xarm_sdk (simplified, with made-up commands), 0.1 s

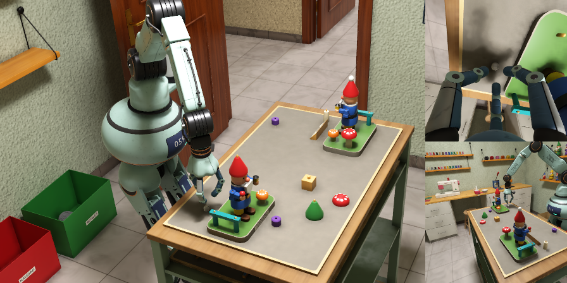R 397 -317 70, -1 0 -100, 97 -26 -1, 31, tips 0 -23 146, 20 12 146, -21 12 147. Base. Camera 1226 -1499 1126, -47 71 -52, 86 51 -9
arm.set_servo_cartesian([396.6, -317.3, 70.2, -179.6, 0.1, 75.2])
arm.set_gripper_position(185)
arm.move_thumb(0.0, -23.5, 146.2)
arm.move_index(20.1, 11.8, 146.5)
arm.move_middle(-20.5, 11.8, 146.6)
base.move(0.0, 0.0, 0.0)

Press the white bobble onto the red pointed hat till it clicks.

arm.set_servo_cartesian([394.0, -320.5, 56.1, -179.7, 0.1, 75.9])
arm.set_gripper_position(189)
arm.move_thumb(0.0, -24.0, 146.3)
arm.move_index(20.7, 11.9, 146.3)
arm.move_middle(-20.7, 11.8, 146.9)
base.move(0.0, -0.1, 0.0)
